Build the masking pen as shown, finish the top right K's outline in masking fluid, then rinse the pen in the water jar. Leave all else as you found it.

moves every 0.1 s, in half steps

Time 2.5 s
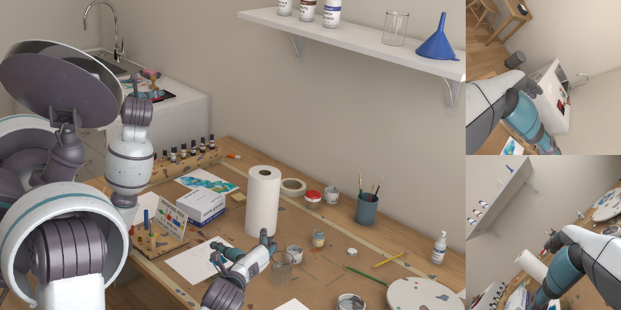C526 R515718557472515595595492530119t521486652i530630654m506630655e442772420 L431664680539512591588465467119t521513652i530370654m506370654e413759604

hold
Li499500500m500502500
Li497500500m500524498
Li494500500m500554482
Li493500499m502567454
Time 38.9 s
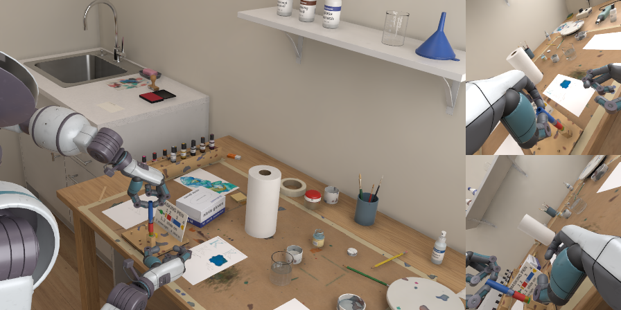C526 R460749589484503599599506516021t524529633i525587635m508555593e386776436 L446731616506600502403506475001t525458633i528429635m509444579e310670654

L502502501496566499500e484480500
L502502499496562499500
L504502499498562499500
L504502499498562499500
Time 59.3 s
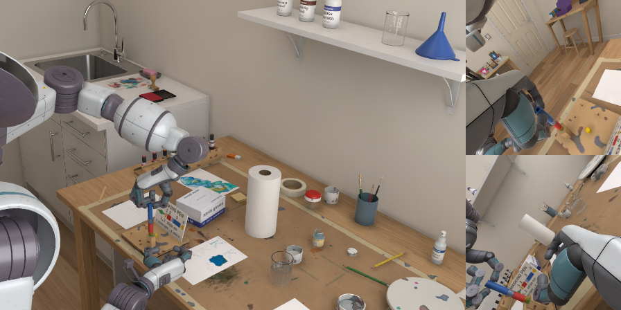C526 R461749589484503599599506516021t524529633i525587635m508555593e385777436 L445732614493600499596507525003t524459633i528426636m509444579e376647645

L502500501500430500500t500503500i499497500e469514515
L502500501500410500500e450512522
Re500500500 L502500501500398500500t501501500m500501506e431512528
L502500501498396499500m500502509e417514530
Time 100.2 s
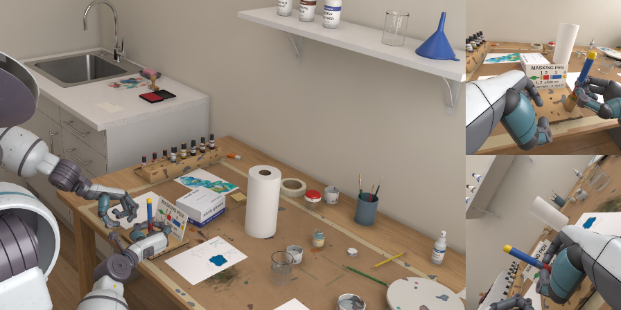C526 R445748618484504599599506516003t524540633i527573636m508554593e420776451 L422757628542580457428500431013t524466633i526418636m508446593e275668644

Rt501505497i501494496m500499496
hold
Rt501506498i501494498m500500496
Rm500500496
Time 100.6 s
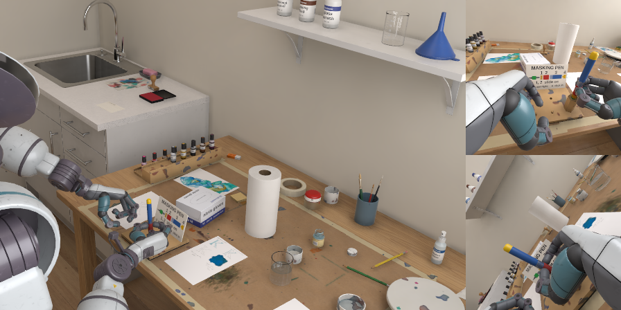C526 R445748618484504599599506516001t524541632i527571634m508553589e420776451 L422757628542580456428500431013t524466633i526418636m508446593e275668644

Rm500500496
Rm500500496
Rm499498498
hold
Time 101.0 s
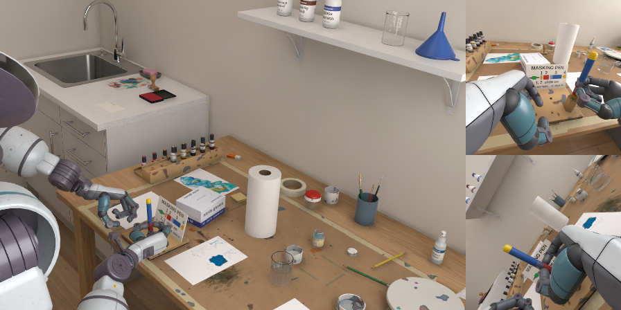C526 R445748618484504599599506516001t524541633i527571635m509554584e420776451 L422757628542580456428500431013t524466633i526418636m508446593e275668644

Rm499498499
Rm500499498
Rm500499498
Rm500499498
hold
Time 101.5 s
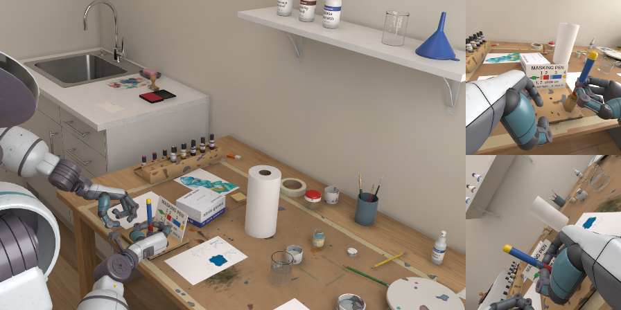C526 R445748618484504599599506516000t524541633i527571635m508551582e420776451 L422757628542580456428500431013t524466633i526418636m508446593e275668644

hold
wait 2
R502490499
R504478501
R502466501e524496510
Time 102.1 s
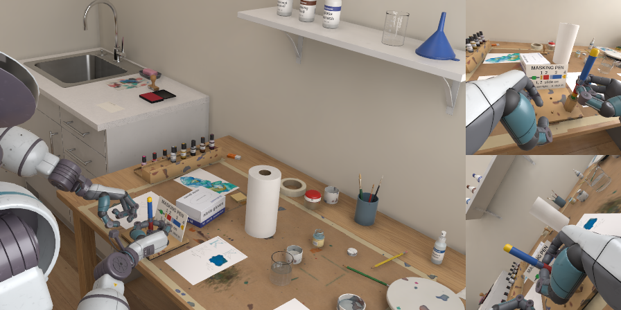C526 R446746618484503599599506516000t524541633i527571635m508551581e422776451 L422757628542580456428500431013t524466633i526418636m508446593e275668644

R500460500e526494511
R500452500e527494513
R502446499e528494517
R502456499e523494514
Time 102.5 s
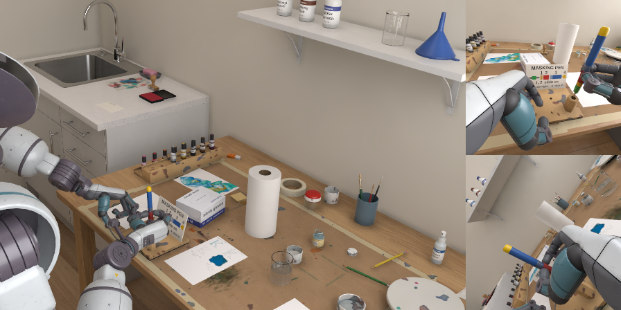C526 R446736618484504599599506516000t524541633i527571635m508551581e427775454 L422757628542580456428500431013t524466633i526418636m508446593e275668644

R500468500e515494510
Re508498506
R500494500
hold
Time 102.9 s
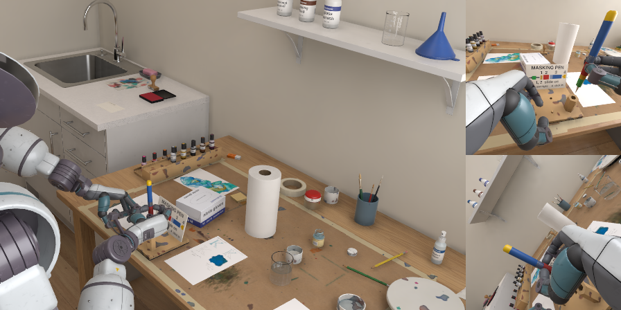C526 R446732618484504599599506516000t524541633i527571635m508551581e429774455 L422757628542580456428500431013t524466633i526418636m508446593e275668644

R500498500
hold
hold
hold
R507482502
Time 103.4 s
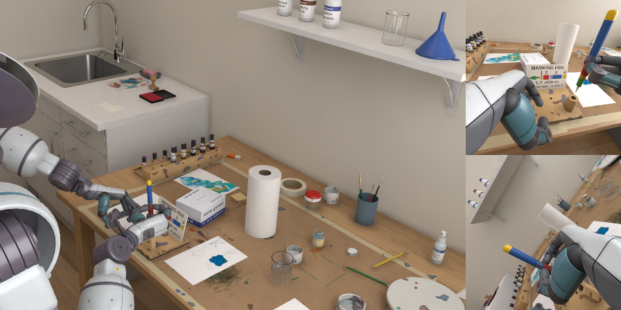C526 R446731618484504599599506516000t524541633i527571635m508551581e429774455 L422757628542580457428500431013t524466633i526418636m508446593e275668644

R518460503e528490517
R530438504500502500500e549482528
R541428507498502501500e562478535
R559434510496504501500e562474537
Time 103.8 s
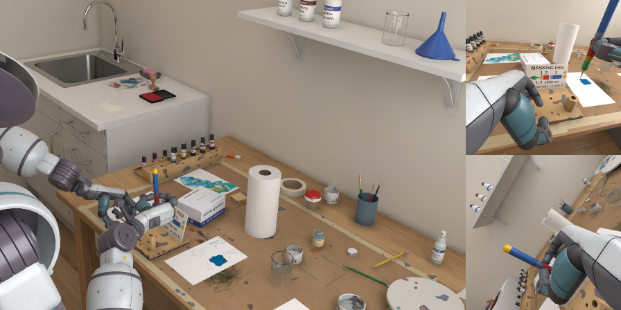C526 R452719619485504599599506515000t524541633i527571635m508551581e438771461 L422757628542580456428500431013t524466633i526418636m508446593e275668644

R577452514496508501500e559474533
R589476514496510501500e551476525
R594492515494510502500e543478519
R594498515494512502500e539478520
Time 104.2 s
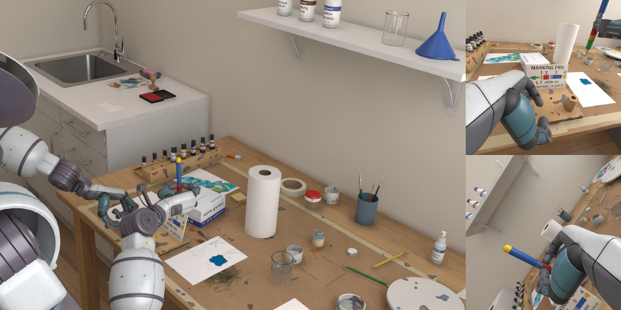C526 R471713622491507599599507509000t524541633i527571635m508551581e450766467 L422757628542580457428500431013t524466633i526418636m508446593e275668644

R596500515494512500500e535480521
R594500515494512500500e533480522
R594500515494512502500e534478524
R594500515494512502500e532476524
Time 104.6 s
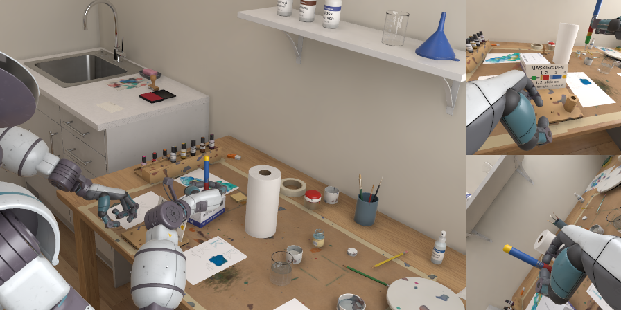C526 R492713626499511599600508500000t524541633i527571635m508551581e458761471 L422757628542580457428500431013t524466633i526418636m508446593e275668644

R596500515494512500500e532476526
R594500515494512500500e530474527
R594502515494514502500e529474529
R596498517494514502500e530472531
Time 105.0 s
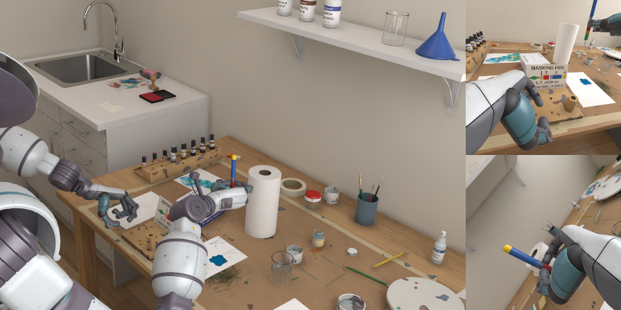C526 R513713629508515599599509491000t524541633i527571635m508551581e465755477 L422757628542580457428500431013t524466633i526418636m508446593e275668644

R594500517494512502500e528472532
R594500515494512500500e528470532
R594500515494512500500e526470534
R594500515494512502500e525468537
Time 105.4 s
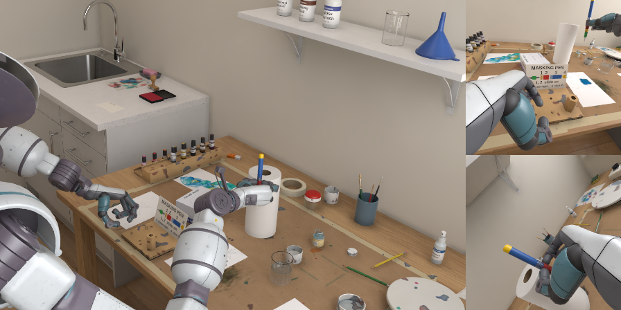C526 R534714633516519597598509482000t524541633i527571635m508551581e471749484 L422757628542580457428500431013t524466633i526418636m508446593e275668644

R592500516494512502500e525464539
R592500518494514502500e524462541
R594500517494514502500e523460544
R594500517494512500500e523458544
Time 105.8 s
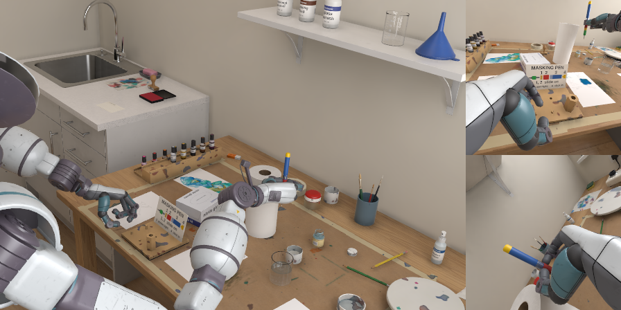C526 R553714636523523595596509474000t524541633i527571635m508551581e477740492 L422757628542580457428500431013t524466633i526418636m508446593e275668644

R594500515494512500500e521456546
R594502515494512502500e518452549
R590506516494512502500e516450550
R579524513494510502500e510458545
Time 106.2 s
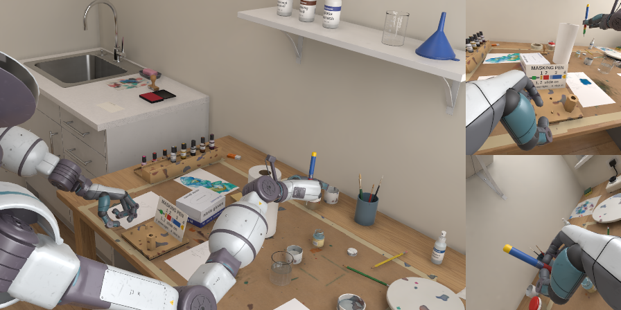C526 R576714640531527591593508465000t524541633i527571635m508551581e482730502 L422757628542580457428500431013t524466633i526418636m508446593e275668644

R561542512496508501500e503472539
R544554508498506499500e497484528
R528562505e493496519
R518564503500502500500e490502515
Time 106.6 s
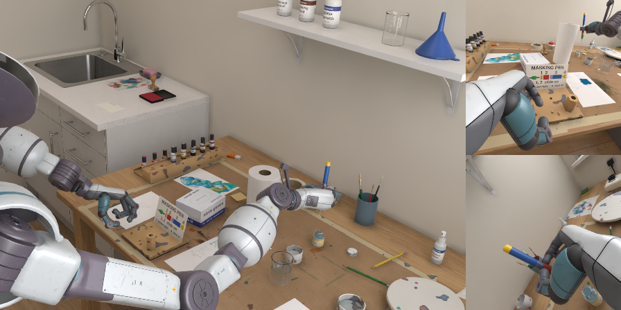C526 R587725641535529589592508462000t524541633i527571635m508551581e482725508 L422757628542580457428500431013t524466633i526418636m508446593e275668644

R511562503e489504513
R509548502
R504530501
R500514500
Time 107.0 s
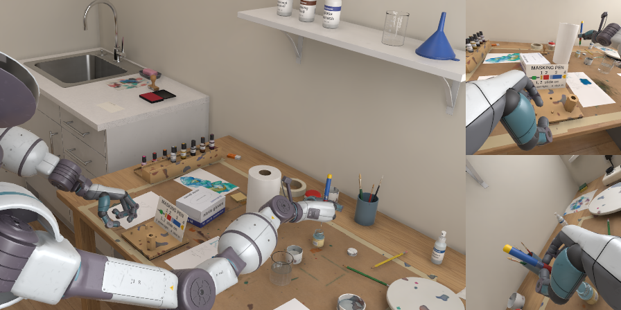C526 R589736642535529589592508461000t524541633i527571635m508551581e480726511 L422757628542580457428500431013t524466633i526418636m508446593e275668644

hold
R500500500
hold
hold
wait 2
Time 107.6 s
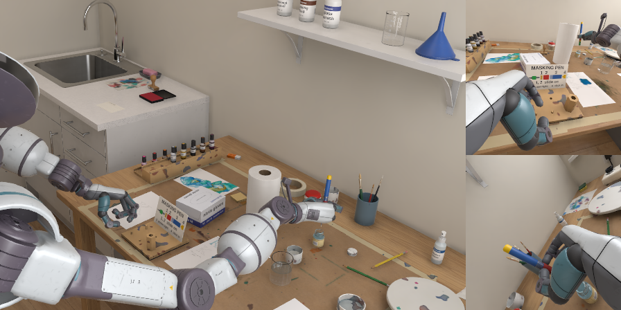C526 R589736642535529589592508461000t524541633i527571635m508551581e480726511 L422757628542580456428500431013t524466633i526418636m508446593e275668644

R499512498
R499524496
R498532494
R498528492500500500500
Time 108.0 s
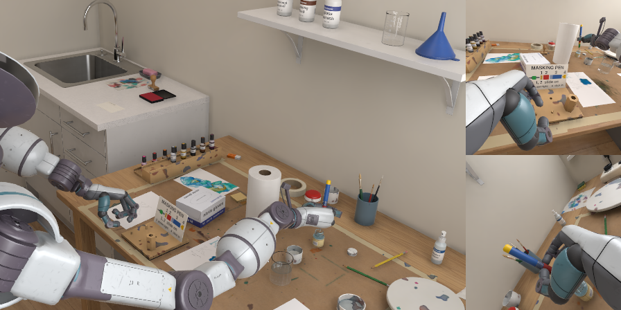C526 R589741641535529589592508461000t524541633i527571635m508551581e478727511 L422757628542580456428500431013t524466633i526418636m508446593e275668644

R497530490
R497530490
R496526495
R497516497
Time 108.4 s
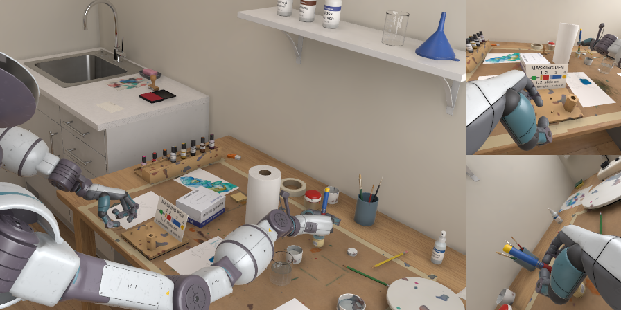C526 R588747640535529589592508461000t524541633i527571635m508551581e477730510 L422757628542580457428500431013t524466633i526418636m508446593e275668644

R499508498
R502500499
R501484504e508490500
R502470508
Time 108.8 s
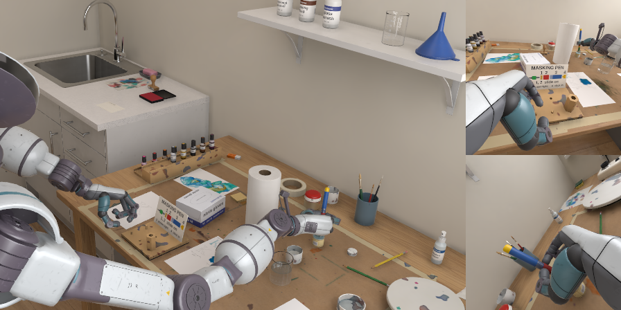C526 R589747640535529589592508461000t524541633i527571635m508551581e477730510 L422757628542580456428500431013t524466633i526418636m508446593e275668644

R505458509
R505456511
R505454511
R503458512
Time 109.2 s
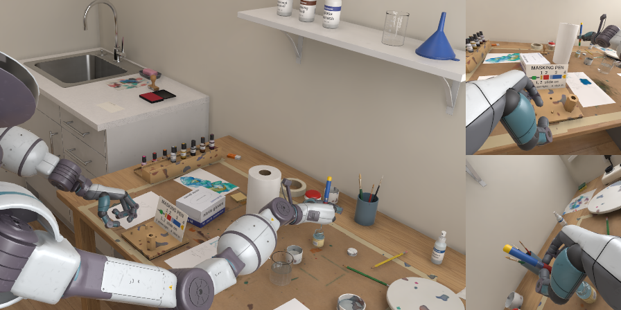C526 R590736642535529589592508461000t524541633i527571635m508551581e479726512 L422757628542580456428500431013t524466633i526418636m508446593e275668644

R502472508
R501490502
hold
hold
hold
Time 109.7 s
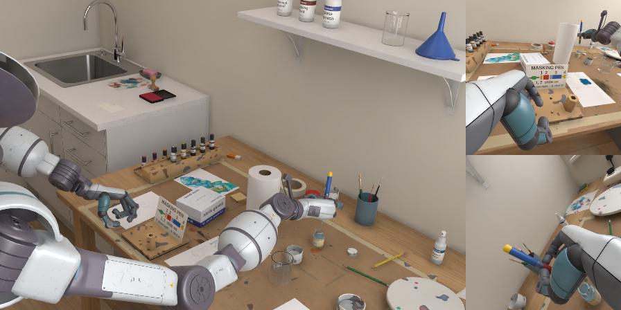C526 R590734643535529589592508461000t524541633i527571635m508551581e480725512 L422757628542580456428500431013t524466633i526418636m508446593e275668644

R494480500 L516494489502504501500t500502500i499498500
R489458497e511498487 L536486473503508503500t500505500i499495500
R484434496e516494483 L558476457505512505500t501509502i499492500
R480422495e514496484 L574472446507516504500t500508501i499493499
